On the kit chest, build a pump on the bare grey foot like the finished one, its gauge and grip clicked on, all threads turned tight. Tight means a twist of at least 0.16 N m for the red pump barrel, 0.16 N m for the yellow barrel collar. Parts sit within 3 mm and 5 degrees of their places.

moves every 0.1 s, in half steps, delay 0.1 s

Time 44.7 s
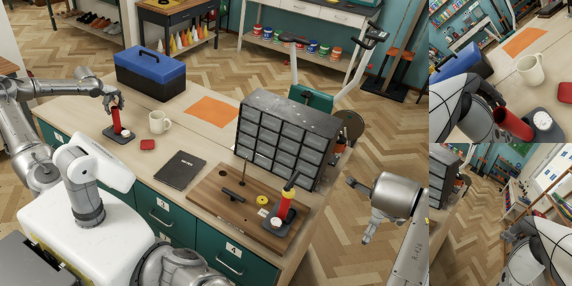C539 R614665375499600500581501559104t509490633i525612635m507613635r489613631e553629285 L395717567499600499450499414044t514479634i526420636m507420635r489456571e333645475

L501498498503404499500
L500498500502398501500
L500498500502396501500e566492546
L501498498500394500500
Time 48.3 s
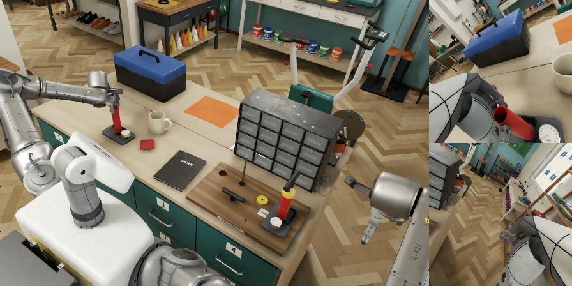C539 R614664375499600500581500559104t509490633i525612635m507613635r489613631e554629285 L395717567499600499483499401027t515470634i526426635m507428634r489454560e334641476

L503502499501576498500t502472490
L503502499500570500500t502472490
L504502500498570499500t502472490e514522521
L504502500498572499500t502472490i497514496e516540529
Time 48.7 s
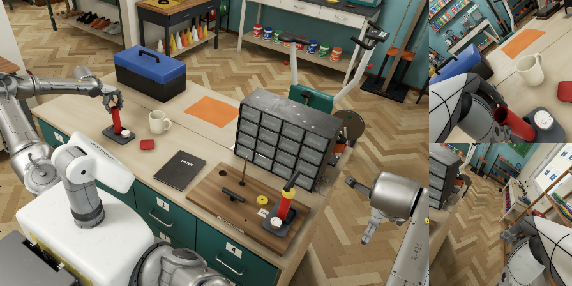C539 R614664375499600500581500559104t509490633i525612635m507613635r489613631e553629285 L395717567499600501432500427027t515470634i526426635m507428634r489454560e335643477

L503502499496578498500t502472490
L504502497496590498500t502472490
L506502497496596498500t502472490
L506502497496580498500t502472490
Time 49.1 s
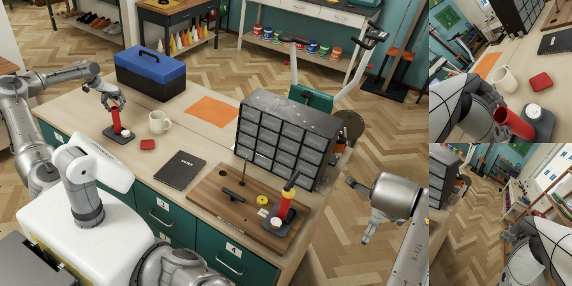C539 R614664375499600500581500559104t509490633i525612635m507613635r489613631e553629285 L395717567499600501402499482027t515470634i526426635m507428634r489454560e344652487

L505502496496558498500t502472490
L503502495496530498500t502472490
Lt501472490
Lt501472490
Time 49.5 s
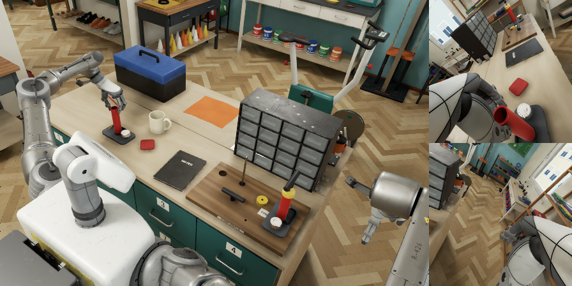C539 R614665375499600500581501559104t509490633i525612635m507613635r489613631e553629285 L395717568500600501401500517027t515470634i526426635m507428634r489454560e352656492

L503502495t501472490
Lt501480494i499510497m500507497
Lt500494499i500503500m500502500
Lt500501500i500499500m500499500
hold
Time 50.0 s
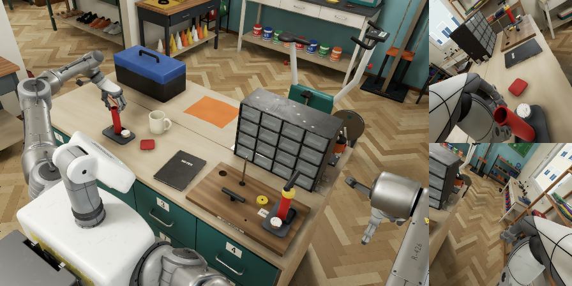C539 R614664375499600500581500559104t509490633i525612635m507613635r489613631e553629284 L395717568500600500401500517029t515472634i526426636m507428635r489454560e352656492

L503502495i500499500m500499500
Lt500500499i500499500m500499500
L502498496500500500500t500502500i500496500m500496500
Li500497500
